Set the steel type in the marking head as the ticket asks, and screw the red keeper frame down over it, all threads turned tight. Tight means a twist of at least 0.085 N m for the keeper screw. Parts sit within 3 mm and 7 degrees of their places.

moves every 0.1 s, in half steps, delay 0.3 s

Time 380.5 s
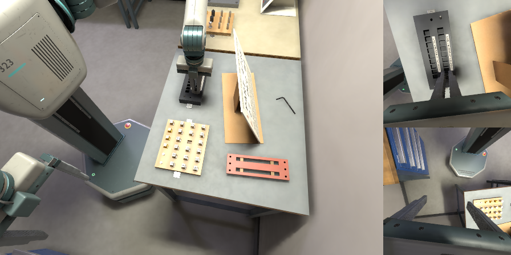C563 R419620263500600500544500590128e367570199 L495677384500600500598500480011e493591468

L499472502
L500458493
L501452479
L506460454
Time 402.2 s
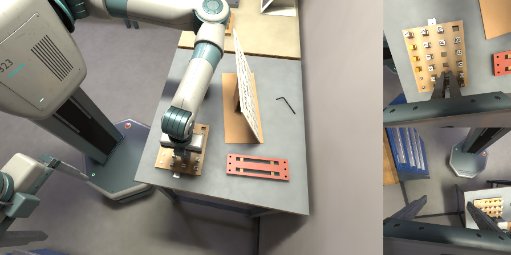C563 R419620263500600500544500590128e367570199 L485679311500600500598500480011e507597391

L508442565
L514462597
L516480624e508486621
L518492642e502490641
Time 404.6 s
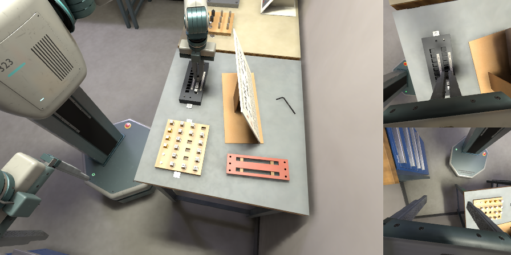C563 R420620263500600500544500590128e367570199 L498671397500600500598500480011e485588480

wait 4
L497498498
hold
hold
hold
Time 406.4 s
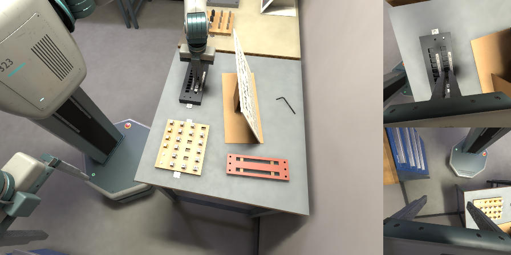C563 R420620263500600500544500590128e367570199 L498675397500600500598500480011e485590479

hold
L498498499500500500511
hold
hold
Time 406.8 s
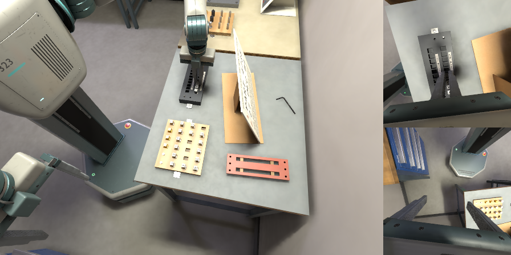C563 R419620263500600500544500590128e367570199 L497677397500600500598500480011e485590479

hold
L497496501
L497482501
L496464500
L493454488
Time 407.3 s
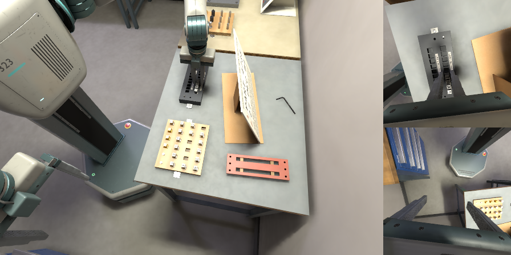C563 R419620263500600500544500590128e367570199 L497677397500600500598500480022e485591479

L484456473
L470468443
L457484415e559498419
L444494395e571502396
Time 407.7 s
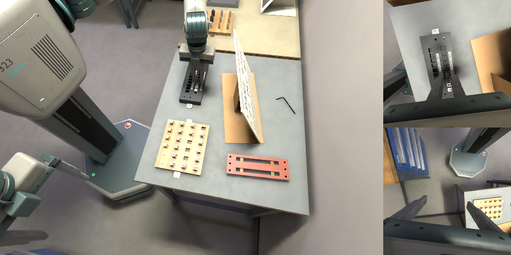C563 R419620263500600500544500590128e367570199 L497673396500600500598500480022e485589479

L440500386e574508381
L437502384e570512372
L437502384e565512366
L437504384e558512357
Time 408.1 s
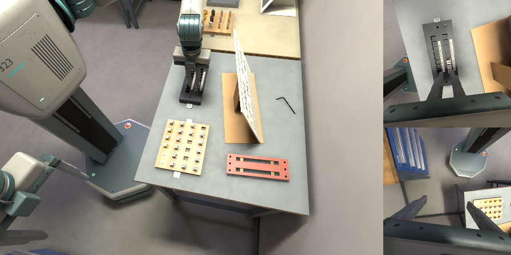C563 R419620263500600500544500590128e367570199 L492669386500600500598500480022e493589469

L438502382
L438502382
L438502385
L442502394
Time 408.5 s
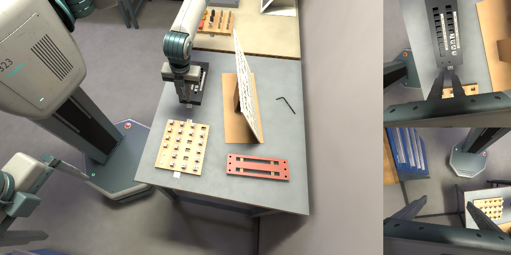C563 R419620263500600500544500590128e367570199 L482670367500600500598500480022e503590448

L449504408
L462508433
L475514458
L485520479
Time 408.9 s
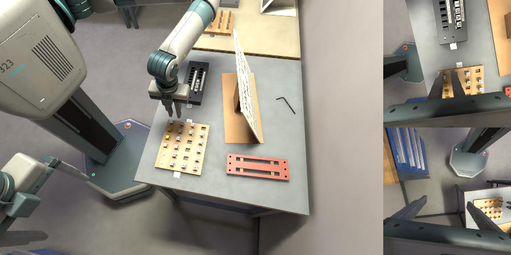C563 R419620263500600500544500590128e367570199 L473671349500600501598500480022e509593425

L494522491
L497516498
hold
hold
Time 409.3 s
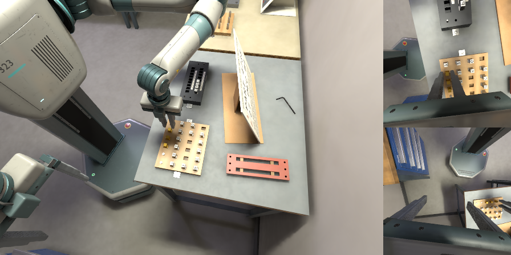C563 R419620262500600500544500590128e367570199 L468673340500600500598500480022e509595413

hold
hold
hold
hold
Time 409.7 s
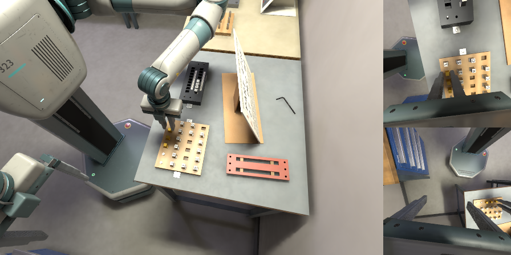C563 R419620263500600500544500590128e367570199 L468675340500600500598500480022e509597413

L500500504
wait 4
L499514502
L499528502
L499530502
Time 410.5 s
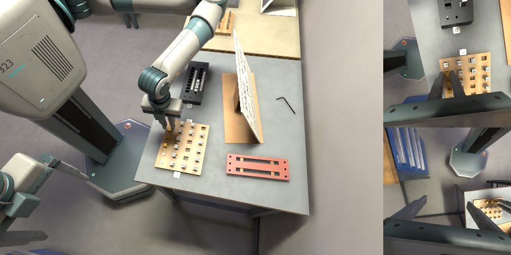C563 R419620263500600500544500590128e367570199 L468675340500600500598500480022e509597413

L499524502
hold
hold
hold
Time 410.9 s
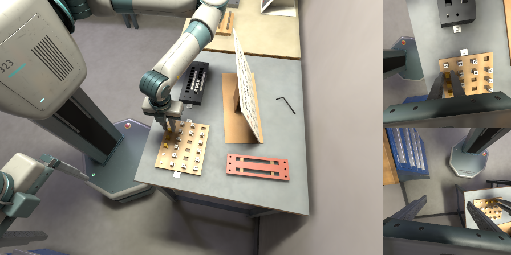C563 R419620263500600500544500590128e367570199 L468679340500600500598500480022e509599413

L499500502498500499486
hold
hold
L501498503500500500500
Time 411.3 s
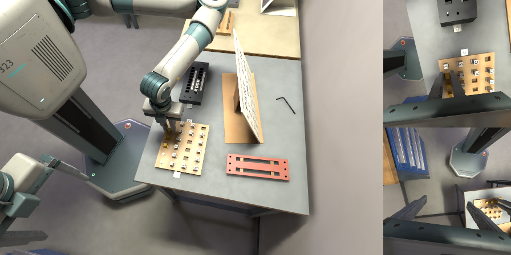C563 R419620263500600500544500590128e367570199 L468680340500600500598500480022e509600413

L501496503
L499484502500500500496
L499466502
L500444504500500500504
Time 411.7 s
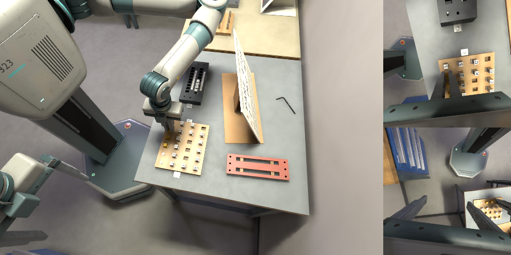C563 R419620263500600500544500590128e367570199 L468680340500600500598500480011e509600413

L504430512e504450512
L515432533e502444537
L525442557e498450570
L537464583
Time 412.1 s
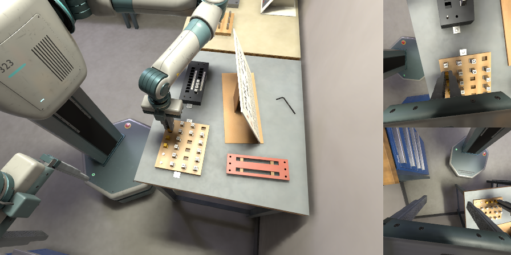C563 R419620263500600500544500590128e367570199 L468675340500600500598500480011e509598414

L547480601
L553492614
L555496618
L556498621
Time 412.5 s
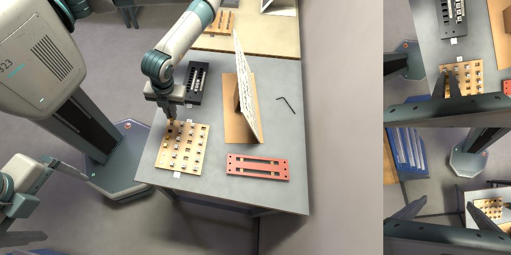C563 R419620262500600500544500590128e367570199 L472666349500600499598500480011e509590423

L556498621
L556500621
L556500621
L556498621
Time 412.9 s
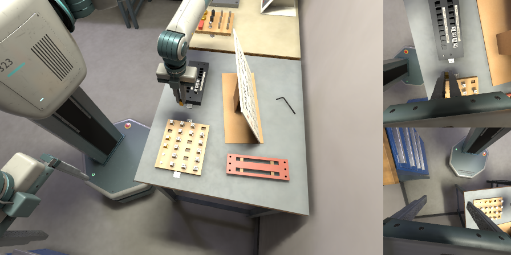C563 R419620263500600500544500590128e367570199 L481666367500600499598500480011e504589446

L555498618
Re503504499 L550498608e430488595
L542500594
L531502567
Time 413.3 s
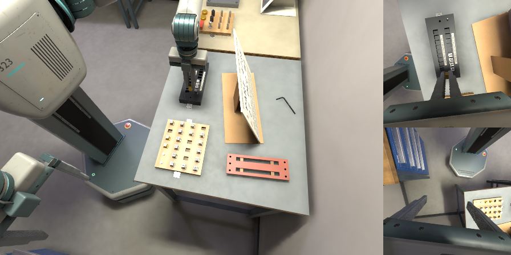C563 R419620263500600500544500590128e367570199 L491666385499600499598500480011e494588468

L520506543
L509518523
L502530511
L500532504
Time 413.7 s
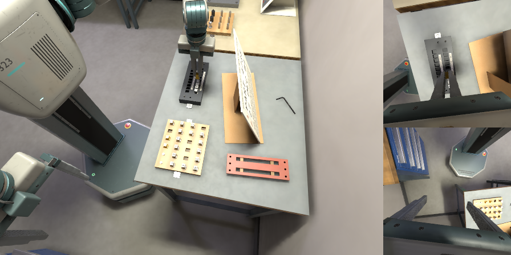C563 R419620263500600500544500590128e367570198 L497666399500600499598500480011e483587482

L499526502
L498516499
hold
hold
